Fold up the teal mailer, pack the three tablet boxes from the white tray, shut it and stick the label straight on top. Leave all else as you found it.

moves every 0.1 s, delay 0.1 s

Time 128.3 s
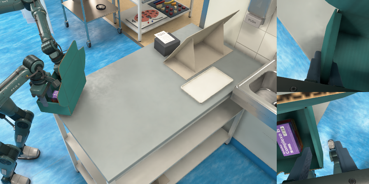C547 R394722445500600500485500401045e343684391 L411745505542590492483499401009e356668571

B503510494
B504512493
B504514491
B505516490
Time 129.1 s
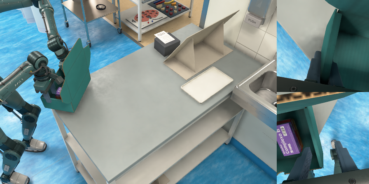C547 R397722451500600500480500402045e343684399 L416745510542590490478499402009e364668578

B508526484
B509528483
B510530483
B510532482
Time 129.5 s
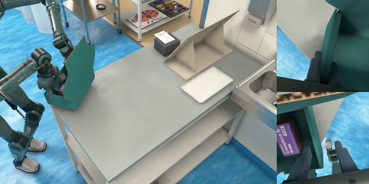C547 R400722457500600500475500403045e344684409 L423745514541590488473499404009e376668586

B511533481
B511534479
B511535479
B512536479
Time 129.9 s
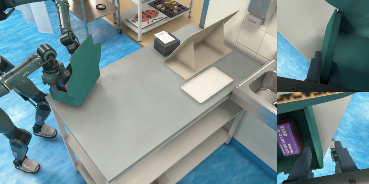C547 R404722464500600500469500405045e344684419 L430745519540590485467499406009e387668594

B512538478
B512538477
B513538477
B513539477
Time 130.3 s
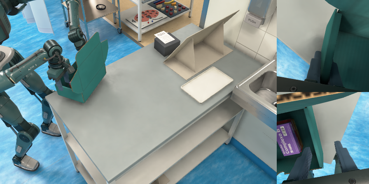C547 R408722470500600500462500407045e346684430 L439745524539590482460499408009e401668602

B513540477
B513540477
B513539477
B513540476
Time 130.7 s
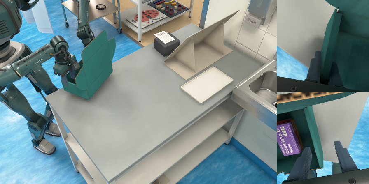C547 R414722477500600500456500410045e349684441 L448745529538590480454499411009e416668609

B513539476
B513539477
B512539478
B512539478
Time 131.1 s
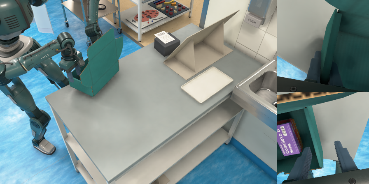C547 R419722483500600500450500413045e352684450 L456745532536590477449499414009e428668613

B512537478
B512535479
B511535479
B511534480
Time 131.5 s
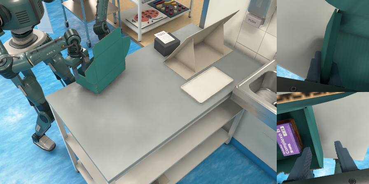C547 R426722489500600500444500417045e357684462 L467745536535590475442499418009e446668619

B510532481
B510531481
B510529482
B509528484
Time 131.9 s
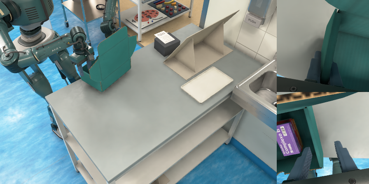C547 R431722493500600500440500420045e360684469 L474745537533590473438499421009e456668622

B508527485
B508524486
B507522487
B506520488
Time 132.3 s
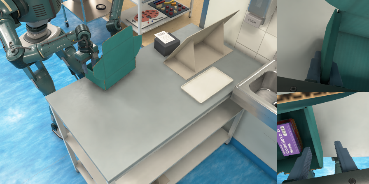C547 R436722497500600500436500423045e364684477 L481745539532590471434499425009e469668624

B506518489
B505516491
B504514492
B503511493
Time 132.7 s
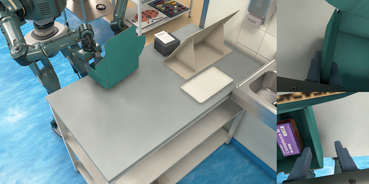C547 R439722499500600500434500425045e367684481 L485745540531590470432499427009e475668625

B503509494
B502507496
B501504498
B501502499
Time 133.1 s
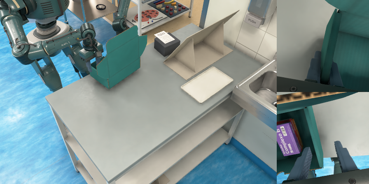C547 R440722500500600500433500426045e368684483 L487745540531590470431499427009e478668626

hold
hold
hold
hold
R492499482 L494500478499501501500
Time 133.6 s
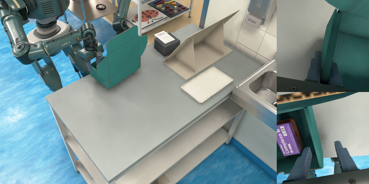C547 R440722500500600500433500426045e368684483 L487745540531590470431499428009e479668625

R484499465500498498504 L488504460499502501500
R476500462503488491500 L489516467
R473500469505478483503 L496525487
R473500475506470475500 L500517499
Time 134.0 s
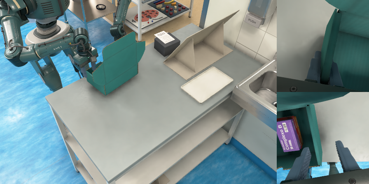C547 R432722486509599503443508419051e350686477 L483750528530591470430499429009e475673614

R474500477507465470500 L500504501
R479500478506466469500
R487500479504470468503
R499499481502479469500 L500500500
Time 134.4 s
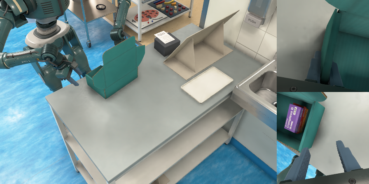C547 R422722477545585526497531405054e322690477 L483753528530591469430499429009e475674614

R509498480500488469500
R519497475497493467500
R527494468495495464500
R536492464493497461500e522532509
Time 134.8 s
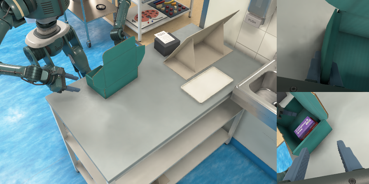C547 R427721466575556535527522406054e319698480 L483753528530590469430499429009e475674614

R539492465491499463500
R526495478494501476500
R509499495498501492500
R502499501
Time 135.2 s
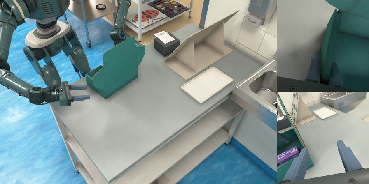C547 R440718454592522532533501406054e329708483 L484753528529591470430499429009e475674614

hold
R505501502
R527504510
R544507519500499500500
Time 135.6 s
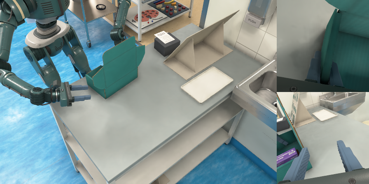C547 R442719455592523532533500405054e333709483 L483753528530591470430499429009e475674614

R522506530500494500500
R487503536500487500500
R476499538500481500500e488499499
R487496538500478500500
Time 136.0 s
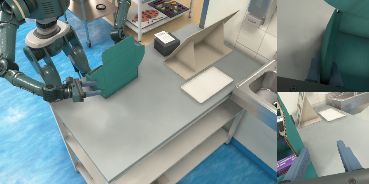C547 R447721468587522544545500411054e335710485 L483752528529590468429499430009e475674614

R505489535500479500500
R517482532500481500496
R523475527500486500500
R524474522501493500481
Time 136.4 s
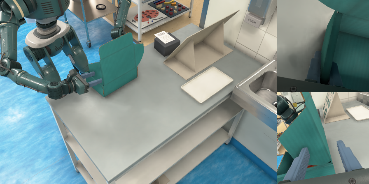C547 R450715482571523567569499428049e348707484 L483752528528590466429496430009e476674615

R522478515
R519485510500499500476
R517496507500500500500
R516504505501500500473
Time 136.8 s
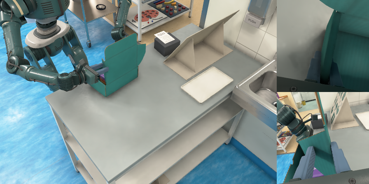C547 R457708487568523570572500431027e354705485 L484752528528590466430494428009e476674616

R511507502
R506504501
R503503502
hold
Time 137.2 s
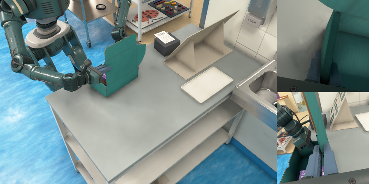C547 R461709488567523571573499431006e359704486 L484753529527591468430496429009e476674615

hold
L499500498501500497510
L499500498501500497508
hold
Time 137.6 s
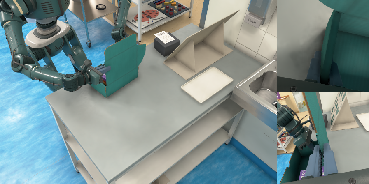C547 R461709488567523571573499432006e359704486 L484752528527591468430496429014e475674615

hold
L496493501500500499512
L491478506500500499500
R501502499500502500500 L490461511500496500504e504475512
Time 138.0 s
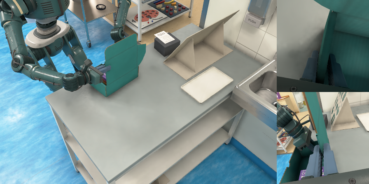C547 R461709488567522571573500432006e359704486 L482750529529591469430498429028e476672616

R499503497500502499500 L490451516500489504500e503468513
R498504496501502499500 L493456515500482508496e502475512
R497504495502501499500 L497470511500476511500e500486505
R497503495502501499500 L502483507498472514497
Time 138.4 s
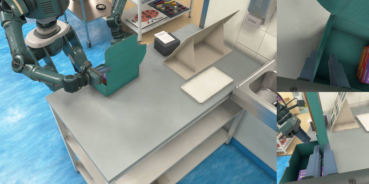C547 R460710488568520571572501431005e358705487 L479732535527593474445492417023e477661621

R497503495 L505490506496468517500
R498501496501500500500 L508492508494463520497
R499500499501500500500 L509494508492461522500
L509495508491461522497e504506518
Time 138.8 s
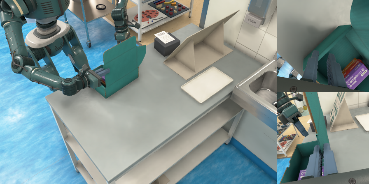C547 R459711486568518571572502430005e358706487 L481728538513597477498478403017e478664626

Re499498498 L509496508491461522500
L510496507492462522496
L510496507494466521500
L509497506496469520500
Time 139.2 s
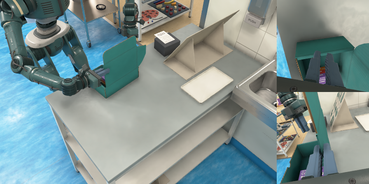C547 R459711486568517571572502430005e357705486 L486726541496595468558476422010e480667634

L508497505497471520500
L508497503498469522500
L508498502499465524500
L508499501499460527497e500505513
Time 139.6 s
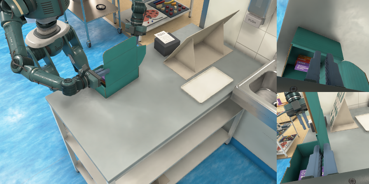C547 R459711486568517571572502430005e357705486 L489724543483590459591499459010e480671639

L509499501498456529500e500506515
L509498500498455529500e500505516
L509498499498456529500e499505517
L510498497498461526495e499505513
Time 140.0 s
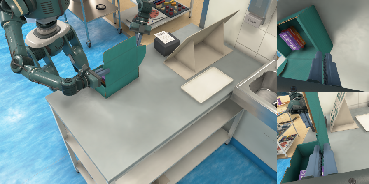C547 R459711486568517571572502430005e357706486 L493724543478579443589540522005e480673646

L511498497498467523500e499503510
L512498497498476518500e499502506
L513498497498485512500
L518496491498492507500
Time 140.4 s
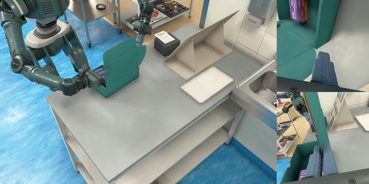C547 R459711486568517571572502430005e357705486 L498723542482571432555564553000e480674648

L525494481497497504500
L530492475497500502500
L529493475
L528492475499500501500
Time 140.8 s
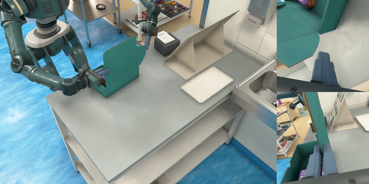C547 R459711486568517571572502430005e357705486 L509720534480568429549570553000e480677633

L524493476
L507496475
L489497474
L479498479500500500500e499496495
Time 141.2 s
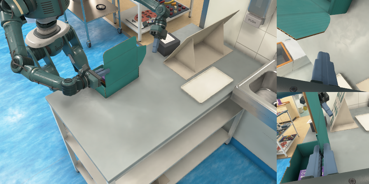C547 R459711486568517571572502430006e357705486 L515718523479567429548571552000e476677617

L473499489500501501500e504495508
L469500510502503502500e508494529
L464500528503504503500e510495545
L466499528503505504500e508495534
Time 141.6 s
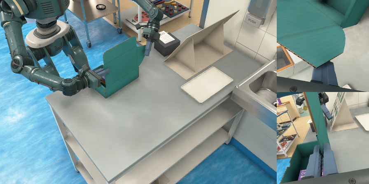C547 R459711486568517571572502431006e358705486 L503717522476568431548570552000e479675628

L469500515504506505500
R502501495 L470500502503505503500
R502500496499504499500 L471500495
R499500502496504495500 L475502494499499499500
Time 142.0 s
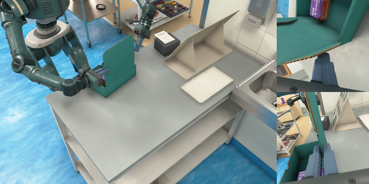C547 R459711486566517573574502433006e358705486 L490717527469569435548570552000e480673633

R495501506491504491500 L479505497498497498500
R489503511486503484500 L480510503
R483507516481502478500 L482516508499500500500
R481512519477502475500 L483523510
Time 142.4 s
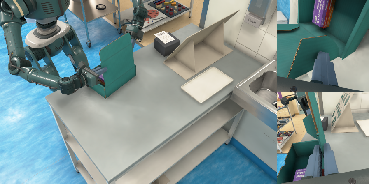C547 R456712489569516571572484433006e352709486 L483719527473569432548570553000e480673637

R482515519477502474500e463523511 L487524509e500506508
R485518517479501475500e470521513 L491524507
R487518514482500479500 L494522505
R493512508490500487500 L497515502
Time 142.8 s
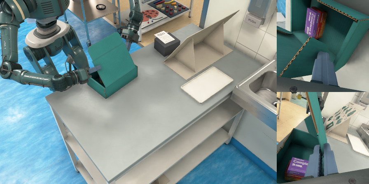C547 R447718497576512564555435447006e335721492 L477730532473568432548571552000e480677642

hold
hold
hold
L513489512501503501500
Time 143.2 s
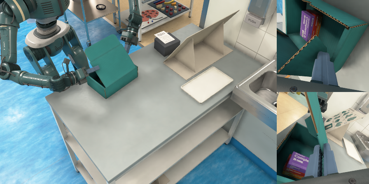C547 R445720498577511563550428452006e334722493 L476732532472568432548571552000e480678642

R501501500501500498500 L523475524502505502500
R499503503498500497500 L511459522503506503500
R497505505496500495500 L489451512503506504500e501476507
R496506504495500494500 L476452504503505503500
